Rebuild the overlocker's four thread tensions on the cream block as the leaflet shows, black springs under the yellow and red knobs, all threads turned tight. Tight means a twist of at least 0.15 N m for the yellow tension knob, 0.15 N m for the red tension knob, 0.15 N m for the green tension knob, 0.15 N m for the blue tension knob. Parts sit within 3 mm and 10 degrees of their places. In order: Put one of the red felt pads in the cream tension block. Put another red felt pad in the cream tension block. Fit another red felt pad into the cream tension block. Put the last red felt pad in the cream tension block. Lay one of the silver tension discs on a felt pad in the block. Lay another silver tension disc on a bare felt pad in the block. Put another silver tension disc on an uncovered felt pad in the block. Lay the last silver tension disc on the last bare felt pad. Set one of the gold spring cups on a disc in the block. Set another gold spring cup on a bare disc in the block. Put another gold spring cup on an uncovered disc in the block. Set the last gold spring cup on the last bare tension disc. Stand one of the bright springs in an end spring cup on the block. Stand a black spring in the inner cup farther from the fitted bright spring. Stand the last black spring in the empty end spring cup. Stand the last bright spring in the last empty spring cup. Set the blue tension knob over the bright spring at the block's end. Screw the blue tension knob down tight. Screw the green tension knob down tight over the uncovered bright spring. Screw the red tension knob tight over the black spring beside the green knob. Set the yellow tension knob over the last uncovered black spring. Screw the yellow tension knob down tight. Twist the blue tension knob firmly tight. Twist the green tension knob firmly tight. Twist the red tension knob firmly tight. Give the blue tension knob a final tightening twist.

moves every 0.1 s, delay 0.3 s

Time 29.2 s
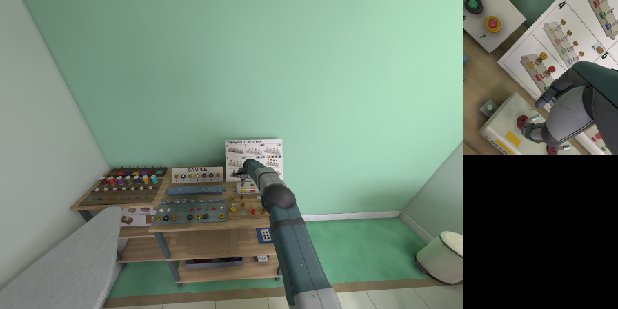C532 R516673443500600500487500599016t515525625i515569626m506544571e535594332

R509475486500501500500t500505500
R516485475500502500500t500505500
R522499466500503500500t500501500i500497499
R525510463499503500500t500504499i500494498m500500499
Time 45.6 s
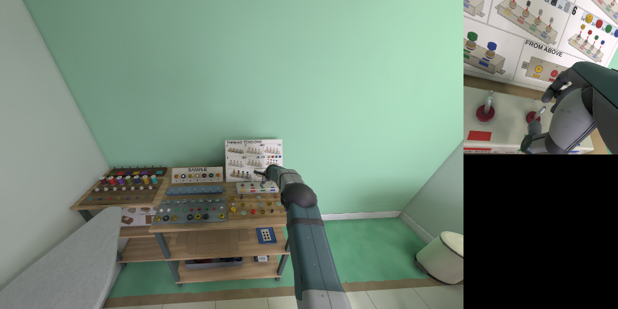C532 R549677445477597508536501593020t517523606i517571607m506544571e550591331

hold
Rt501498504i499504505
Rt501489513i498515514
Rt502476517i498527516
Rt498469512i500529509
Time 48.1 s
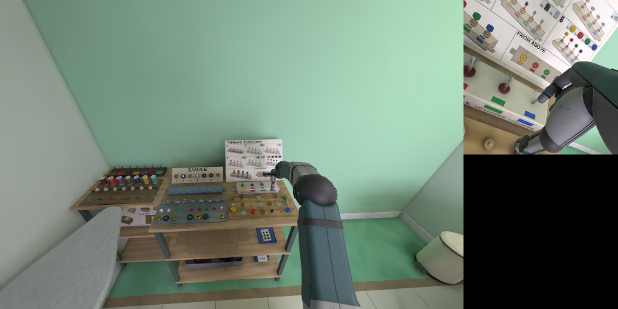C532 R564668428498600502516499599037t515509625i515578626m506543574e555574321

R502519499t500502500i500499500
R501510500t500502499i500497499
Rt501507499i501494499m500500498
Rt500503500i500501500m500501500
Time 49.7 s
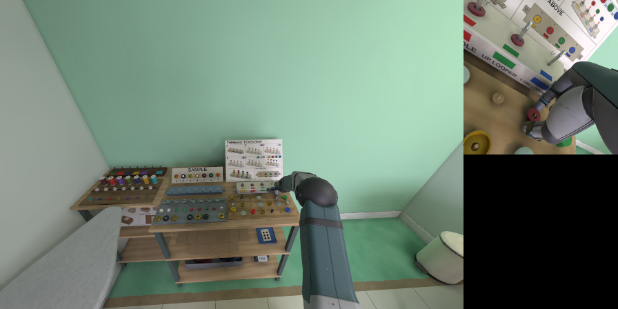C532 R569687424500600500516500599009t515529625i515562626m506543574e557582325

R500499499m500500497
R500494499m500500497
R500488501m500500497
R499480506i501490497m500500497
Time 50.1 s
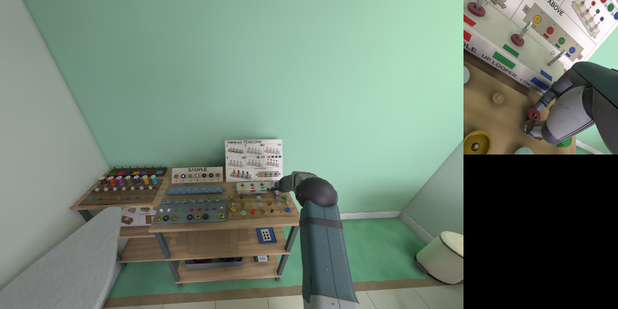C532 R569687424500600500516500599008t515529624i515561625m506544573e557582325

R498473514i501491497m500500497
R497470526500499500500
R496469535500498500500m500500497
R495472537
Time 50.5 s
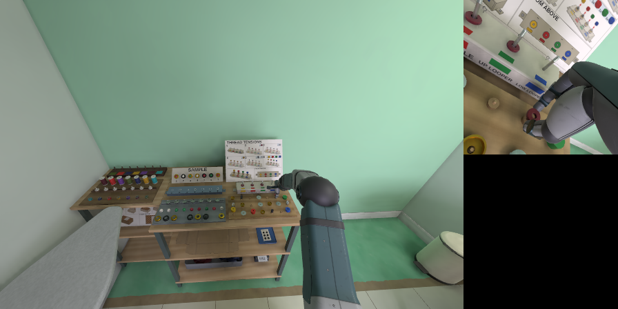C532 R568680426500600500516500599008t515529625i515561626m507544569e556579324

R495478534500499500500i501492498m500500497
R497492524501499500500
R498503514
R499504506m500501498
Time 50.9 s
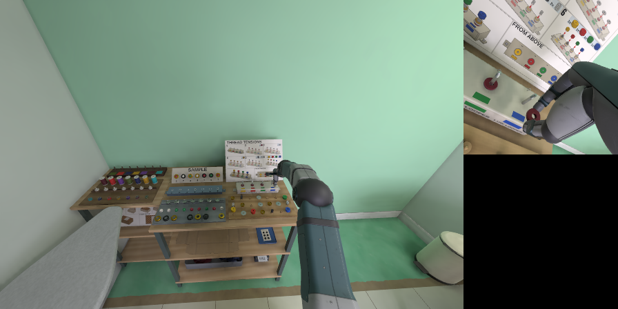C532 R567669439500600500514500599008t515529625i515560625m507544566e556585328

R500501502
hold
hold
R501504500
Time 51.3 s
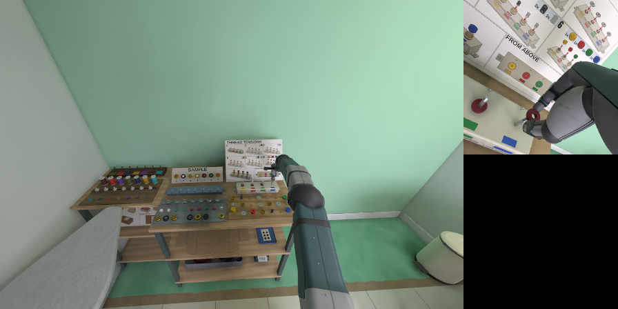C532 R566668446500600500513500599009t515529625i515561626m507545563e555594332

R501509500
R500510500
R500510500
R500513500
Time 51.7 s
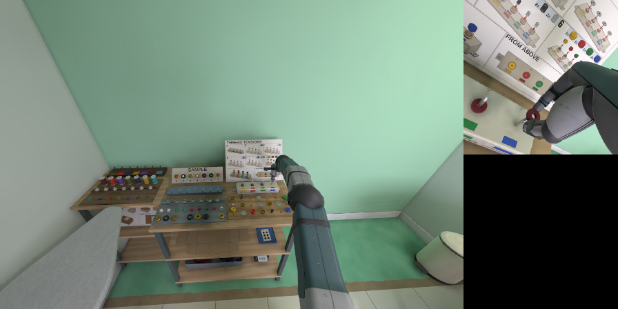C532 R566670446500600501513500599009t515529625i515561626m507545562e555595332

R500517500
R500517500
R500513500
R500507500
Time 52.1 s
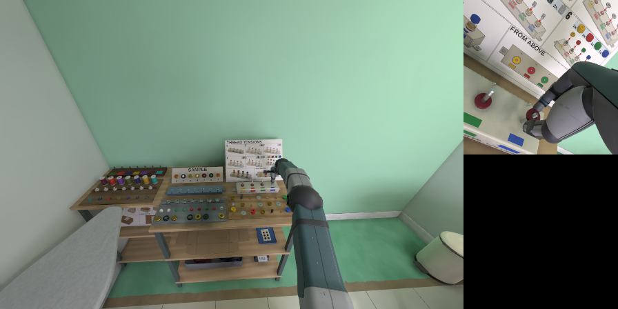C532 R566676446500600500513500599009t515529625i515561626m507545562e555597333

R500502500499499500500
hold
R500500500500500500500
hold
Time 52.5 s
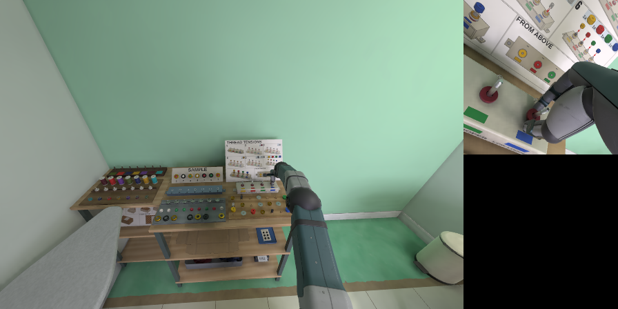C532 R566679446500600500513500599009t515529625i515561626m507545562e555599334

Rt500506498i501494498
R500499500t500502499i500498499
R500498500t500499500i500501500
R500497500t500497500i500503500
R501497500t500495500i500505500
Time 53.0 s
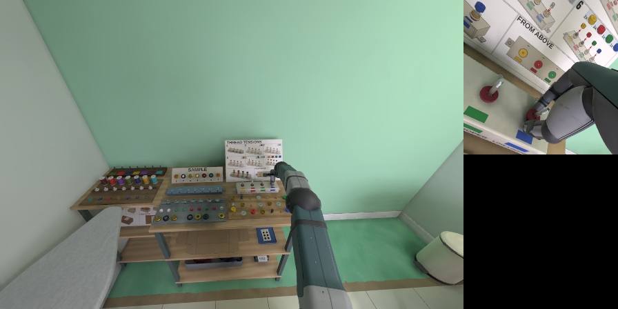C532 R566679446500600500513500599009t515529624i515561626m507545562e556600334

R501496500t500484500i500518500m500499505
R500493500t500489500i500515500m500499504
R500486500m500498508
R500479498m500499507
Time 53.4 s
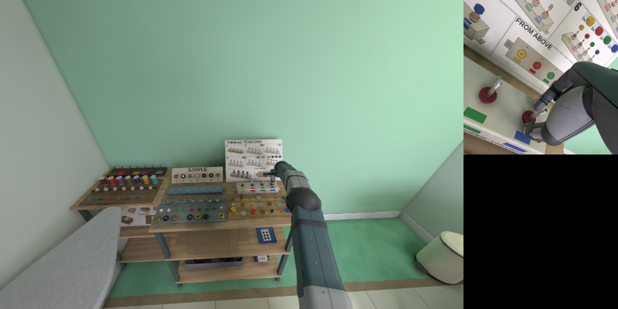C532 R566678446500600500513500599020t515522625i515569626m507545563e556599333

R501473490m499500506
R502474480500501500500m499501504
R503489467
R503508457500501500500m500500501
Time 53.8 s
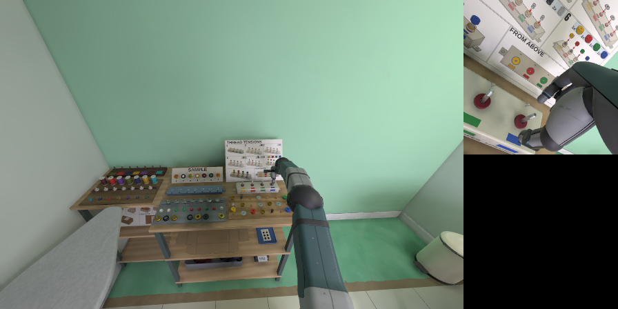C532 R566671445500600500513500599031t515515624i515579626m507543572e555596332

R504519454499502500500
R504522456499502500500
R504521460
R503519465499502500500
